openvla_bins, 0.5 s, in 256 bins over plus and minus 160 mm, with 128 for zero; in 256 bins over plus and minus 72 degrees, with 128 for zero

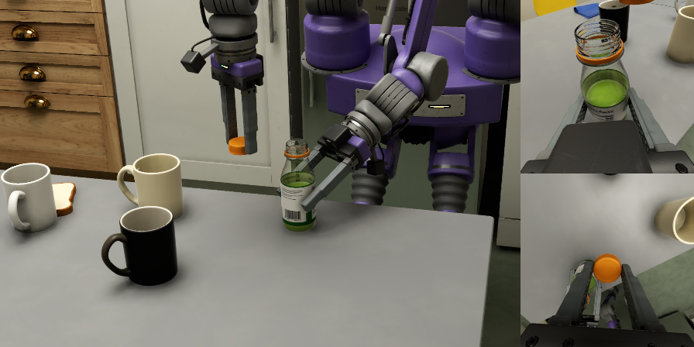R -30 -51 1320, 5 90 44, -61 -32 73, 39. L 59 37 1371, -68 68 -26, -60 -32 73, 53. Camera 688, -5 -90 -44

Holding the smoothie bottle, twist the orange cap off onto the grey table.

117 199 160 128 128 128 95 128 128 128 128 128 128 138
